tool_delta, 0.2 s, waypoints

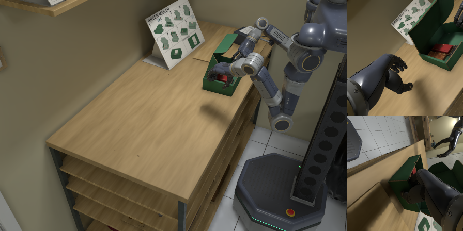R 350 890 1516, -48 87 11, -22 1 -98, 3, tips 15 37 124, 17 56 125, 4 55 125, -13 52 122, -27 52 109. L 206 788 1189, -17 97 20, 62 26 -74, 46, tips 15 -16 124, 21 -77 125, 4 -77 125, -13 -78 122, -28 -80 109. Base. Camera 1762, 0 64 77, 100 0 0

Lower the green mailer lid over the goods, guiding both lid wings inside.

R456506531501499506497t502529486i502482492m500493497r501495498 L536490511493495490499t500499500i500500500m499500500r500500500l500500500 B500499500
